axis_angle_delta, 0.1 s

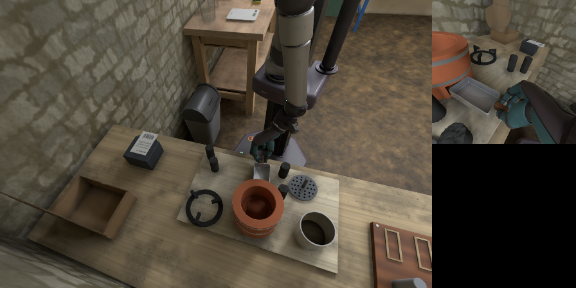R 405 99 867, 36 25 -90, 53 -85 -3, 5, tips 17 38 124, 23 60 124, 2 57 121, -10 40 66, -21 39 60. Camera 832 246 1600, -44 -39 -81, -55 83 -10

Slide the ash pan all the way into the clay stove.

position: 0.8 -0.1 0.0; rotation: 0.23 -0.95 -0.20 0.2; gripper: 0.0; thumb: 0.3 3.5 -1.9; index: -0.2 -1.7 -0.7; middle: 0.3 -1.3 -0.7; ring: 0.0 0.0 0.0; little: 0.0 0.0 0.0
